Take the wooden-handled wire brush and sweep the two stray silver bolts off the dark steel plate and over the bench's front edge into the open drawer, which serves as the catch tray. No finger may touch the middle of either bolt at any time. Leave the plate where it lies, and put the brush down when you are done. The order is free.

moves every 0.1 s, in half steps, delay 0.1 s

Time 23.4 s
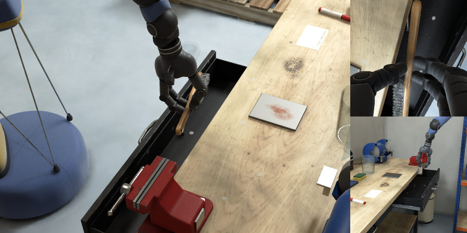C544 R498742519520598495404520520007t500486675i515516678m485515677e395589508

R522476487501468520500
R522480487501468520500
R524480485501468520500
R524482485500466520500
R524484483498466518500
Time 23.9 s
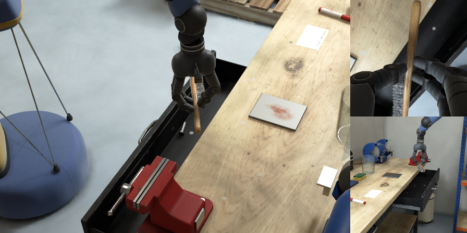C544 R504737515502600500400502491007t500486675i515516678m485515677e408586519

R524488485494466518500
R526490485494468518500e581522558
R528490485492468520500e575538542
R526492481492468518500e569546532
R526490483494466518500e571544538
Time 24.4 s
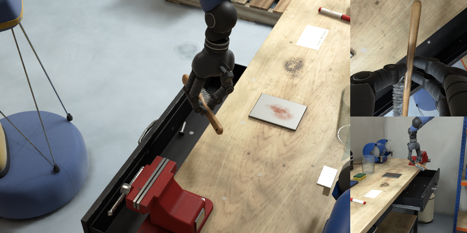C544 R512735509485598491410482459007t500486675i515516678m485515677e429589536

R524492485492466518500e571546540
R524492487490466518500e569548542
R524496487488466516500e567550540
R524496485486466516500e563550540
R524498485484466514500e557550533
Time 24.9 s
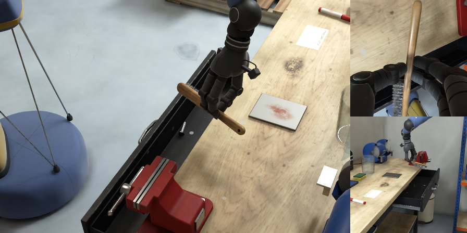C544 R519734504475594476430465437007t500486675i515516678m485515677e443597545

R524500485484468514500e551550531
R524498485486468514500e545550527
R524498487486466514500e543546527
R522500487484466514500e539536537
R522502487482466512500e535534531
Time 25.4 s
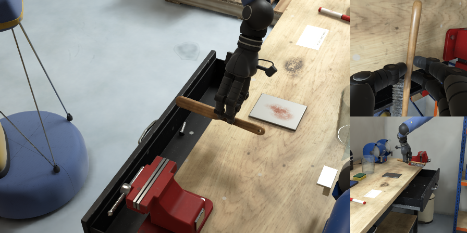C544 R525735500474587458454451426007t500486675i515516678m485515677e450604550

R520504487482466508500t500523489i500476488e529532521
R518506486482466506500e520524514
R516508488480466505500e516526504
R518508488480466503500e516530498
R518510488480468503500e510532490
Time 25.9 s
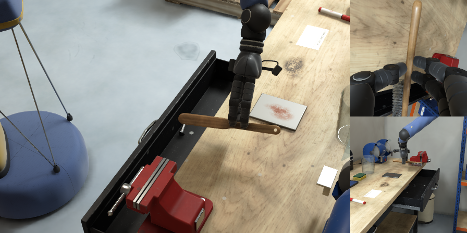C544 R531737495483576438481435426007t500486675i515516677m485514677e455608555

R516508486480466505500e512528496
R514510488480466503500e514520504
R512512490480466501500e508522492
R508518494480466500500e499532466
R504522492480466498500e493538454
